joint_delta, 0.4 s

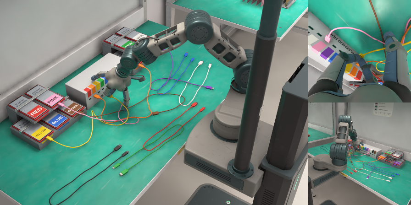R joints 78 -112 40 88 18 27 -67, 597 69 74, 48 0 -88, 0 100 0, 0, tips 0 -10 157, 96 0 157, 0 5 158, -96 0 157. Torso joints 561. Base. Camera -368 1107 1201, 44 -63 -64, -82 -58 0

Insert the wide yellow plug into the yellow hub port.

R499502504500498496501501t500515491i500500500m500476484r499500500 B500500500
